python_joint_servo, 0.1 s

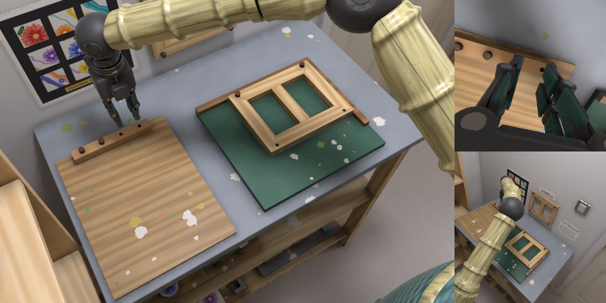R joints 124 2 43 70 -38 -69 52, 867 79 101, -1 0 -100, -18 -98 0, 30. Torso joints 481. Base. Camera 232 304 890, 41 -36 -84, -66 -75 0
arm.servo_j([2.170, 0.031, 0.748, 1.220, -0.658, -1.205, 0.915])
arm.gripper.move(0.030)
torso.move(0.481)
base.move(0.000, 0.000, 0.000)

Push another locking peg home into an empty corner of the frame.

arm.servo_j([2.116, -0.060, 0.764, 1.081, -0.640, -1.242, 0.915])
